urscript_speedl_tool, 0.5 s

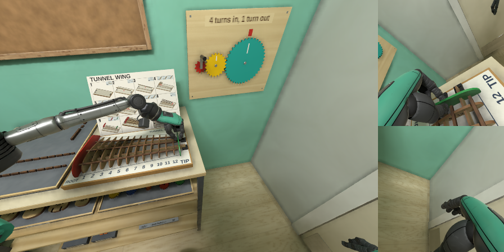R 480 576 24, 0 100 0, 26 0 96, 96, tips 15 -12 123, 21 106 124, 4 106 125, -13 107 122, -28 104 102. L -65 377 396, 8 100 1, -96 8 -26, 0, tips 15 -39 124, 16 -57 125, 7 -45 65, -10 -42 57, -22 -41 52. Base. Head 15 30. Camera 1287, -2 62 78, 100 4 0

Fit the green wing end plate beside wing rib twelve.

speedl(in_tool([0.000, 0.000, 0.000, 0.00, 0.00, 0.00]), a=5) # right
rq_move(0) # right
set_thumb([0.000, 0.000, 0.000]) # right
set_index([0.000, 0.000, 0.000]) # right
set_middle([0.000, 0.000, 0.000]) # right
set_ring([0.000, 0.000, 0.000]) # right
set_little([0.000, 0.000, 0.000]) # right
speedl(in_tool([0.000, 0.000, 0.000, 0.00, 0.00, 0.00]), a=5) # left
rq_move(245) # left
set_thumb([0.000, 0.009, 0.000]) # left
set_index([-0.002, -0.006, 0.000]) # left
set_middle([0.000, 0.000, 0.008]) # left
set_ring([0.000, 0.007, 0.009]) # left
set_little([-0.001, 0.002, 0.009]) # left
set_base([0.000, 0.000, 0.000])
set_head([0.00, 0.00])
